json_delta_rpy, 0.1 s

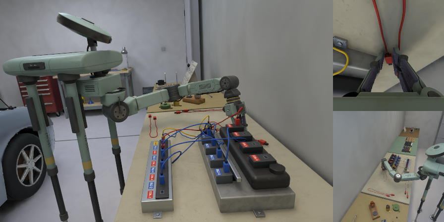R 841 57 25, 22 -25 -94, 76 66 0, 23. Base. Camera 807 -946 447, -30 91 -29, 96 29 -8

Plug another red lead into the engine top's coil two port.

{"arm": {"grip": 0.00}}
